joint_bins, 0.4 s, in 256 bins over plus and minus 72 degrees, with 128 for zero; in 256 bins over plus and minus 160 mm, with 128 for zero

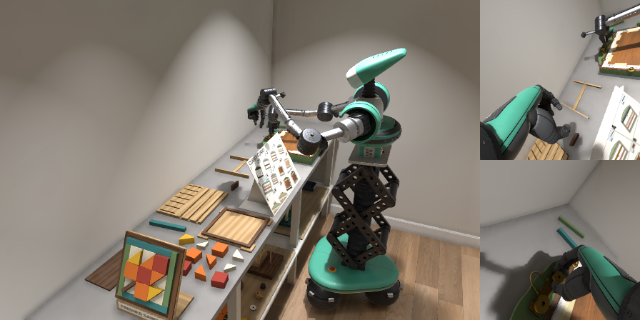R joints 63 11 -35 38 -2 -89 89, 654 -311 76, 0 0 -100, 22 -97 0, 18, tips 14 29 124, 23 60 125, 6 62 125, -10 43 56, -22 42 51. L joints 77 58 -49 98 84 -81 1, 532 238 350, 0 0 -100, -82 57 0, 20, tips 15 -22 124, 15 -71 125, 6 -43 74, -10 -41 66, -21 -39 60. Torso joints 303. Base. Camera -193 2071 1089, 37 -82 -43, -91 -41 0

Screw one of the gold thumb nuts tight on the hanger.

108 153 127 171 153 152 74 65 127 123 129 128 132 128 128 132 128 128 128 128 128 128 128 128 128 128 128 128 128 128 52 128 128 128 128 128 128 128 128 128 128 128 128 128 128 128 128 128 128 128
